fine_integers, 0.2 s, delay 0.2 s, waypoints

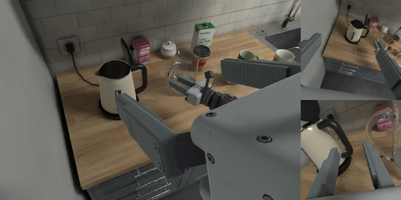R 518 -577 169, 93 -36 -10, -37 -92 -15, 42. L 416 -97 611, 65 -57 -51, -66 -75 0, 104. Camera 400 44 747, 22 -63 -75, -93 -36 3
51788,-57652,16878,21581,-5654,19987,4198,41580,-9687,61076,22986,-8705,13140,10400

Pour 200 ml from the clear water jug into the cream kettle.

52023,-59919,12878,19737,-4196,16142,4198,41601,-9673,61050,22972,-8698,13158,10400
